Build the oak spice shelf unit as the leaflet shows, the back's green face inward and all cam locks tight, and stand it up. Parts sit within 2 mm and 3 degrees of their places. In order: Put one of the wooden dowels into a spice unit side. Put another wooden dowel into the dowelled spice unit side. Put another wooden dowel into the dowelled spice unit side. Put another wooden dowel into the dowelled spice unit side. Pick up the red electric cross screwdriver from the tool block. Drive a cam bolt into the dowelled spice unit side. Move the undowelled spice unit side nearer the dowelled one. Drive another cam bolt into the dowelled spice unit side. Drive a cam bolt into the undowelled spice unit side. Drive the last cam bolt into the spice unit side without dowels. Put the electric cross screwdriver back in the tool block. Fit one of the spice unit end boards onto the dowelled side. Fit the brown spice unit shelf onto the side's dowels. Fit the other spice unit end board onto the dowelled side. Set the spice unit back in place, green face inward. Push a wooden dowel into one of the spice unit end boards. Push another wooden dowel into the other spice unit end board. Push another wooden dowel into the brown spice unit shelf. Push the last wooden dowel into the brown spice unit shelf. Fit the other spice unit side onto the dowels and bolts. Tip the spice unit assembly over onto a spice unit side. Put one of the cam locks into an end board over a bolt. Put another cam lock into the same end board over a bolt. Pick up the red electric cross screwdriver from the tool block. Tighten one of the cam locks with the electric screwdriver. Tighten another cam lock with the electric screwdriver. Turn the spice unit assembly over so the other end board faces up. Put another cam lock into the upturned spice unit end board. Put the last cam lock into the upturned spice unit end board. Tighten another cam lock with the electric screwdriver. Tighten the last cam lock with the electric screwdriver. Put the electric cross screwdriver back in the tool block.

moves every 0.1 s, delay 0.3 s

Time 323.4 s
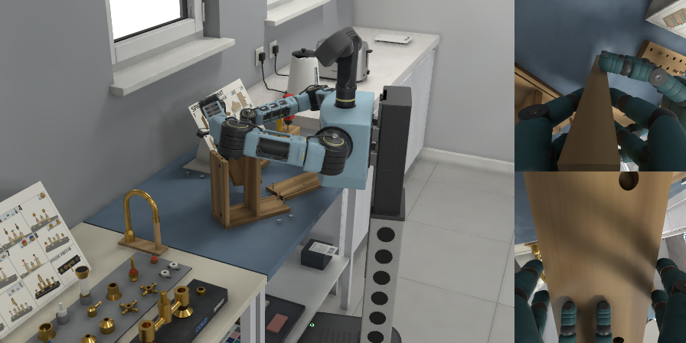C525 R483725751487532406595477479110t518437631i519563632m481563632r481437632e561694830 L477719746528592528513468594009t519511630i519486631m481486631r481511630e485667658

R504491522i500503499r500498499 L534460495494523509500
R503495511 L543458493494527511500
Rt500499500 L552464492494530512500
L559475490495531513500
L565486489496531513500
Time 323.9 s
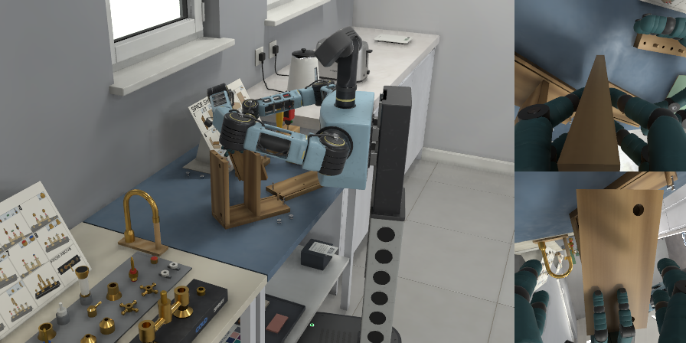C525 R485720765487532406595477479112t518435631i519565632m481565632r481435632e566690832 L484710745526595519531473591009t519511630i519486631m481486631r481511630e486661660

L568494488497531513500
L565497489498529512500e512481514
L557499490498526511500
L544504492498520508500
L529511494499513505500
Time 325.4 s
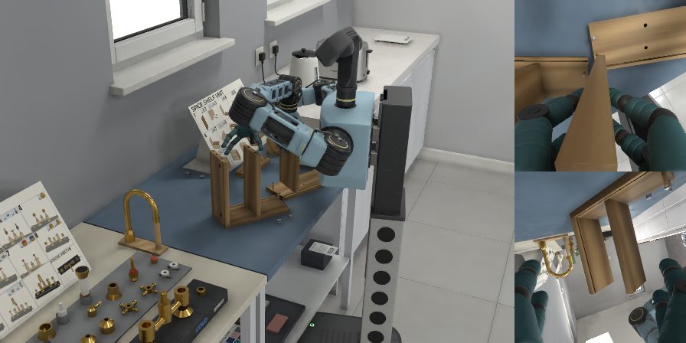C525 R485720766487532406595477479112t518434631i519566631m481565632r481435632e567690832 L525708739500600500588500547009t519511630i519486631m481486631r481511630e493648670

L483502481498500501500
L487503484
L492504490499500501500
L497505495
L499505498
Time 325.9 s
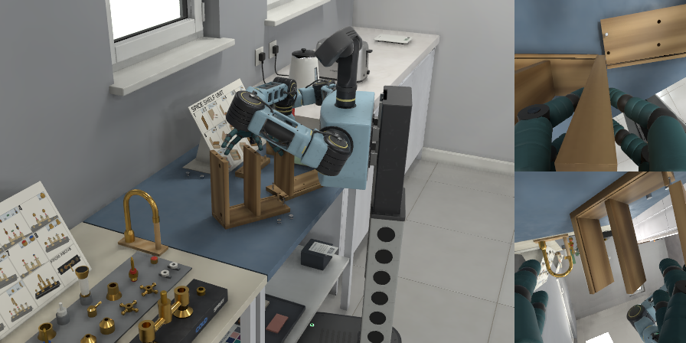C525 R485720766487532406595477479112t518434631i519566631m481565632r481435632e567690832 L520709734499600499588501548009t519511630i519486631m481486631r481511630e492649665

hold
hold
hold
hold
L502500499
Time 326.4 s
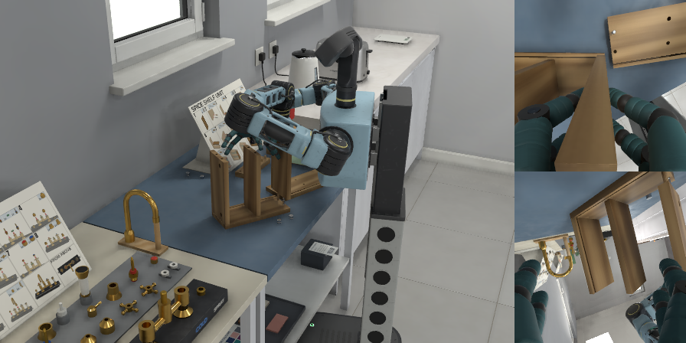C525 R485720767487532406595477479112t518434631i519566631m481565632r481435632e567690832 L518712732498600498588502547009t519511630i519486631m481486631r481511630e491650663

L502502499
L501504499
L501505499
L501506499
L501506498
L501506498
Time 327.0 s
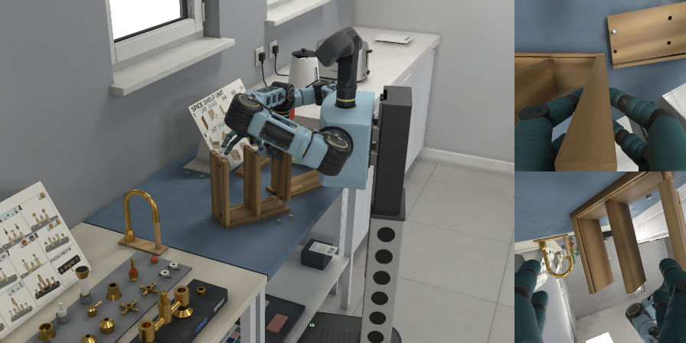C525 R485720767487532406595477479112t518434631i519566631m481565632r481435632e567690832 L518713732498600498588502547009t519511630i519486631m481486631r481511630e491650663

L501507498m500542469r500463473
L501508499
L501508499
L501509499
L501509499
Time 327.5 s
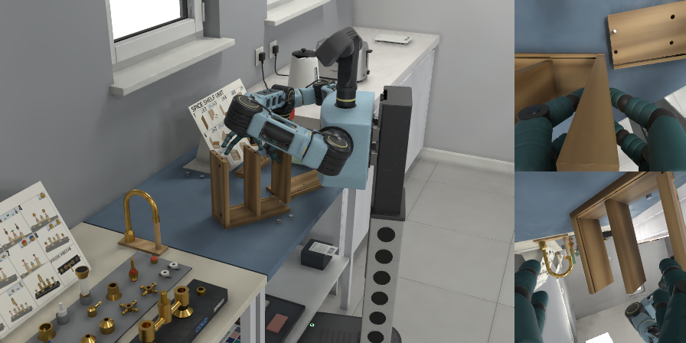C525 R485720766487532406595477479112t518434631i519566631m481565632r481435632e567690832 L518715732498600499588502547009t519511630i519486631m481486631r481511630e490651663

hold
hold
hold
L501508499
L501510499
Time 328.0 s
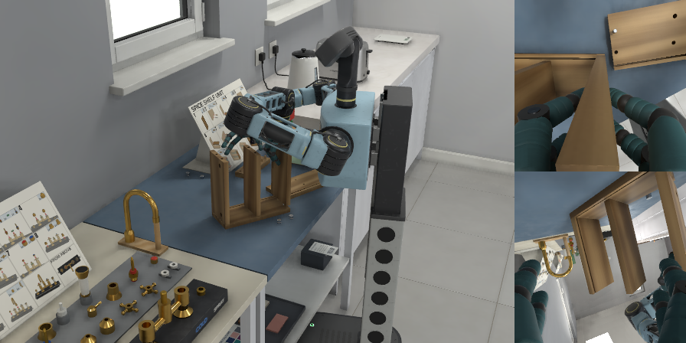C525 R485720766487532406595477479112t518434631i519566631m481565632r481435632e567690832 L518717732498600499588503547009t519511630i519486631m481486631r481511630e490652663

L501512499
L501513499
L501514499m500542470r500462471
L501515499
hold
hold
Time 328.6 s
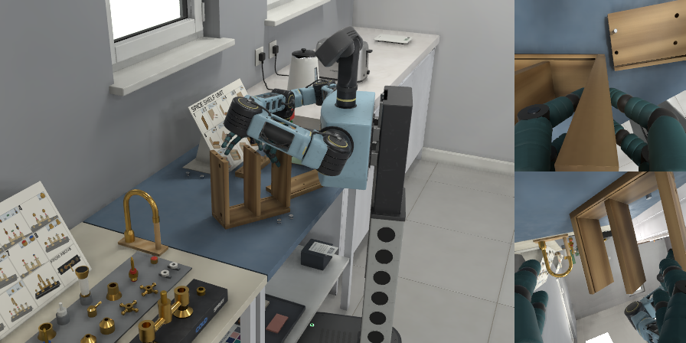C525 R485720766487532406595477479112t518434631i519566631m481565632r481435632e567690832 L518719732498600499588503547009t519511630i519486631m481486631r481511630e490653664

hold
L500513499
L500514499
hold
hold
L501513499
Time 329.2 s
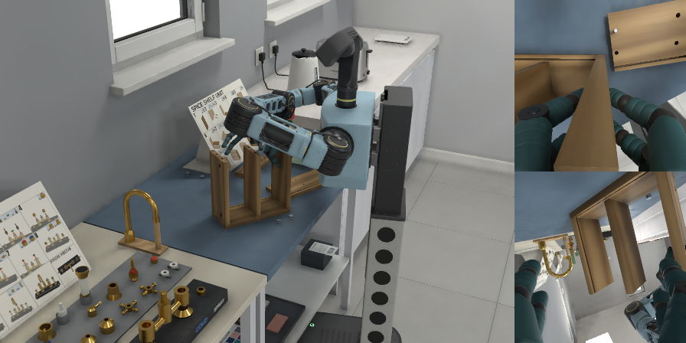C525 R485720766487532406595477479112t518434631i519566631m481565632r481435632e566690832 L519720732498600499588503547009t519510630i519486631m481486631r481511630e490653664

hold
hold
L500513499
L500514499
hold
hold
hold
L500499500500500500500
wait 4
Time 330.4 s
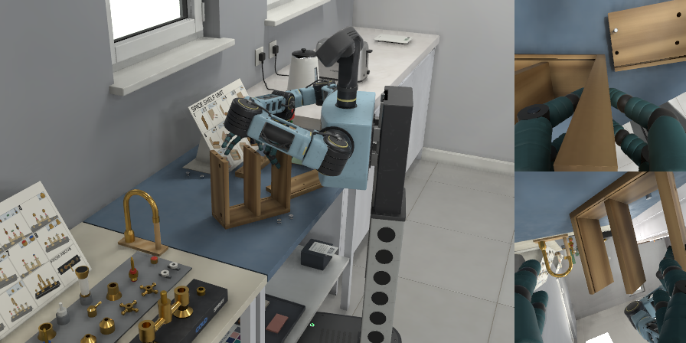C525 R485720766487532406595477479112t518434631i519566631m481565632r481435632e566690832 L518720732498600499588503547009t519510630i519486631m481486631r481511630e490653664

L501499499500500500500
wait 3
Lt500478488i500535478m500535478r500468479
Lt500491496i500515494m500515494r500486494
Lt500501500i500499500m500499500r500501500
L501500499t500503500i500497500m500497500r500503500
Lt500505500i500496500m500496500r500505500
Lt500507500i500495499m500495499r500508499
Lt500507501r500507500
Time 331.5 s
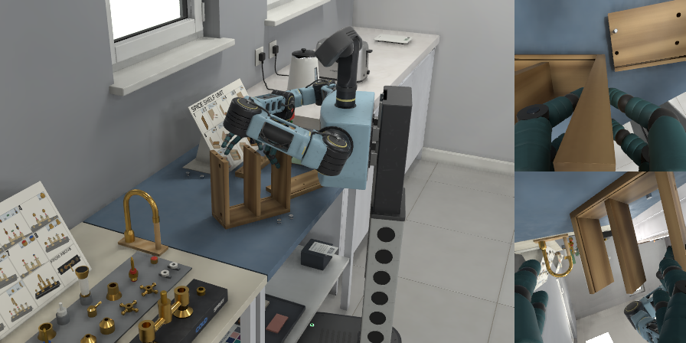C525 R485719766487532406595477479112t518434631i519566631m481565632r481435632e567690832 L518720732498600498588503547011t519512630i519484631m481484631r481512631e490653664

Li500498500m500498500
hold
L501499498
L501496498500499500500
L501479498
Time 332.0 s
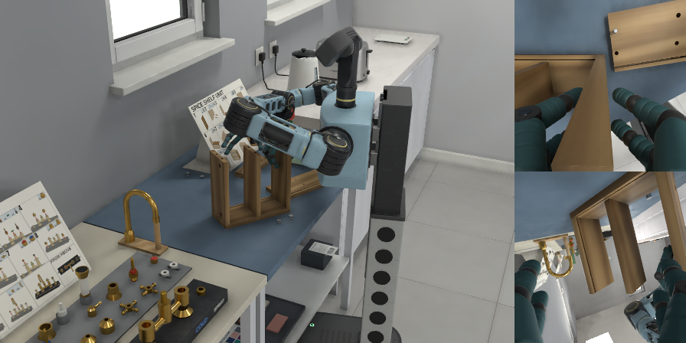C525 R485720766487532406595477479112t518434631i519566631m481565632r481435632e567690832 L518720733498600498588503547026t519520631i519478631m481479631r481520631e490653664

L501460499
L501446499
L501443499
L501451499
L501463498
L501478498
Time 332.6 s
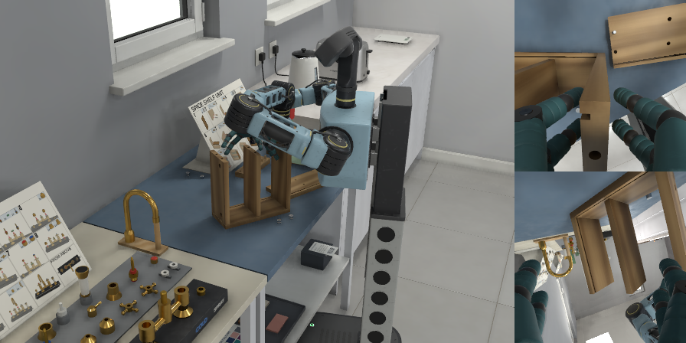C525 R485720766487532406595477479112t518434631i519566631m481565632r481435632e567690832 L518709732498600499588503548026t519521631i519479631m481479631r481521631e491649662

hold
hold
hold
hold
R501493499 L501492499
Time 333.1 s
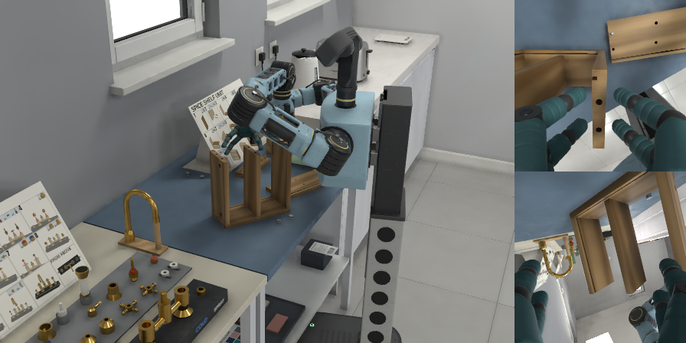C525 R485720766487532406595477479112t518434631i519566631m481565632r481435632e567690832 L518695732498600498588503548026t519521631i519479631m481479631r481521631e493644661

R501485499 L501484499
R501472499 L501479499
R501461498 L501479498
R501450498 L501485499
R501444499
R501446499 L501498499
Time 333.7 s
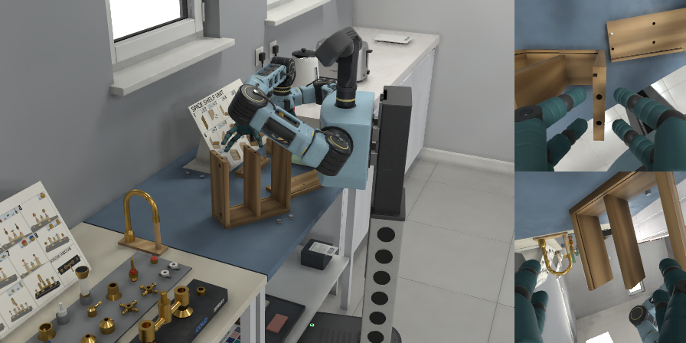C525 R485715767487532406595477479112t518434631i519566631m481565632r481435632e567689833 L518690732498600498588503548026t519521631i519479631m481479631r481521631e494643661

R501451499
R501462498
R501473498
R501485499
hold
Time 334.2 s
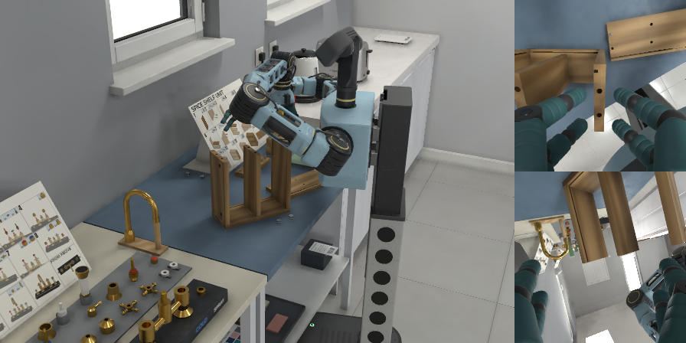C525 R485694767487533406595477479112t518434631i519566631m481565632r481435632e567684833 L518687732498600498588503548026t519521631i519479631m481479631r481521631e495642662

hold
hold
hold
B499498499
B495493497
B489486494
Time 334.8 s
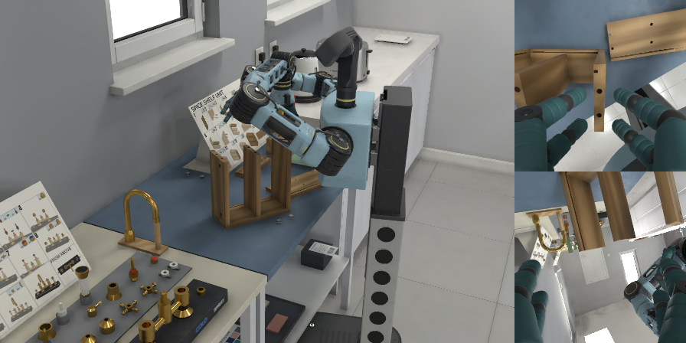C525 R485687767487532406595477479112t518434631i519566631m481565632r481435632e566683833 L518687732498600498588503548026t519521631i519479631m481479631r481521631e495642662

B482478491
B477470487
B472464484
B468459482
B464454480
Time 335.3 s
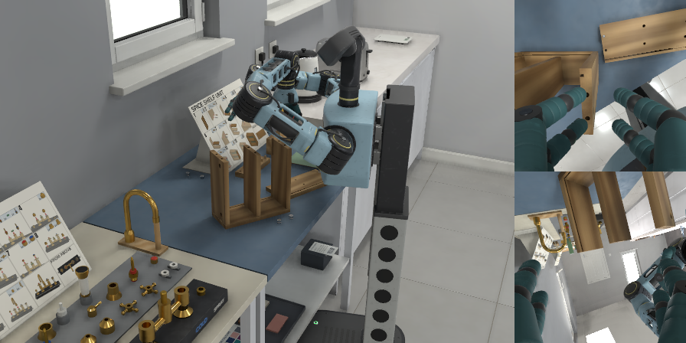C525 R491687772486532406595477478112t518434631i519566631m481565632r481435632e574683838 L523687737498600499589502546026t519521631i519479631m481479631r481521631e499642668

B460450478
B458447477
B457445476
B456445476
L500500498 B456445476
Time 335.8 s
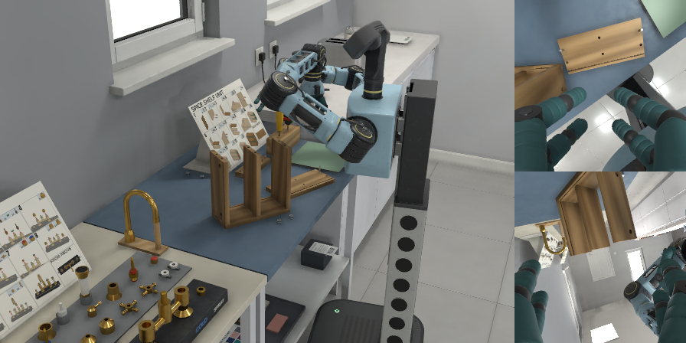C525 R518687797479532408593477471112t518434631i519566631m481565632r481435632e605683856 L548687760498600499592502540026t519521631i519479631m481479631r481521631e519642692

B458447477
B461450478
B464454480
B467458482
B471464484
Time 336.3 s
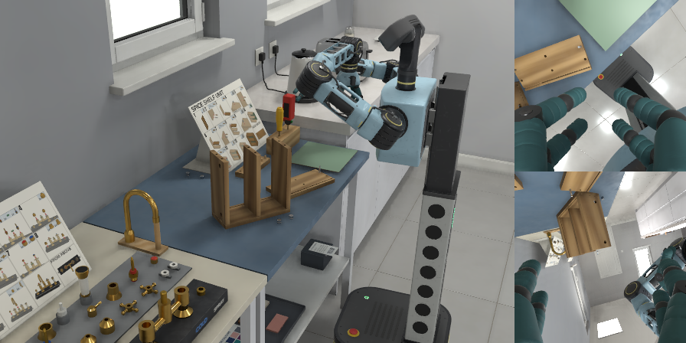C525 R556687825471532410590477463112t518434631i519566631m481565632r481435632e647683877 L583687786497600499595503532026t519521631i519479631m481479631r481521631e547642720

B477470487
R499499497 B483477490
B488485493
B494493496
hold
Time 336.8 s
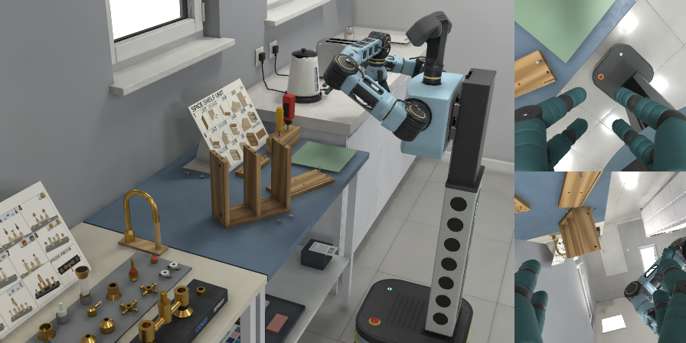C525 R585687844465532412588477458112t518434631i519566631m481565632r481435632e679683889 L609687803497600499597503526026t519521631i519479631m481479631r481521631e569642739

hold
hold
hold
hold
hold
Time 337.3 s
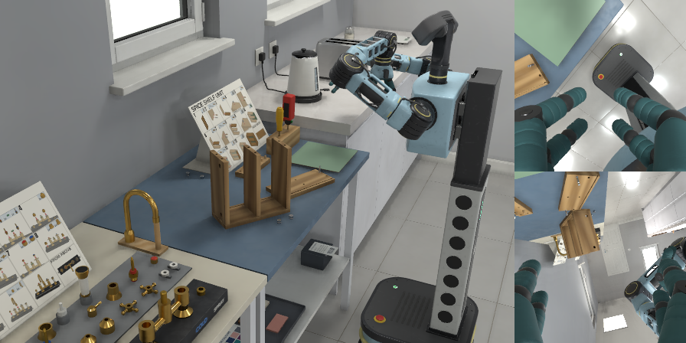C525 R590687847464532412587477456112t518434631i519566631m481565632r481435632e685683891 L614687805498600499597503524026t519521631i519479631m481479631r481521631e573642743

hold
R501502495503503498500t500502500i500498500m500498500r500502500 L495504495501498498500
R502506494506507496500t500505500i500495500m500496500r500504500 L489509492503495496500
R501514495511513493500 L476517493504491492500
R497523498515519490500t500504500i500496500m500497500r500504500 L463524496506488489500
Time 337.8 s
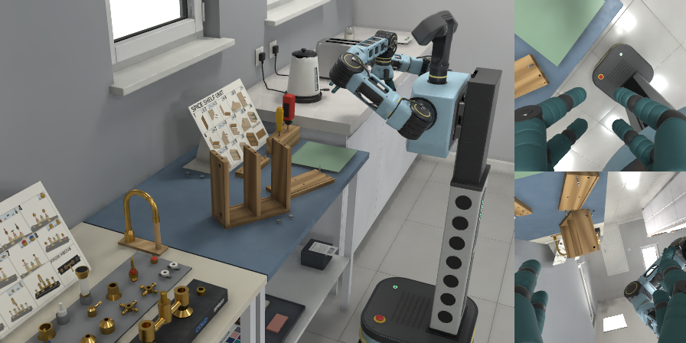C525 R590687847464532412587477456112t518434631i519566631m481565632r481435632e685683891 L614687805497600499597503524026t519521631i519479631m481479631r481521631e573642743

R494530502518524487500t500504499i500496499m500497499r500503499 L451531500507485486500
R493534504519526486500t500504500i500496500m500497500r500503500 L444536501508484484500
R493535505519528484500t500504500i500495500m500497500r500504500 L441539502508483484500
R493536505518528482500t500505500i500495500m500496500r500504500 L441540501509482484500
R492536504517528480500t500505500i500495500r500504500 L441539501509482484500
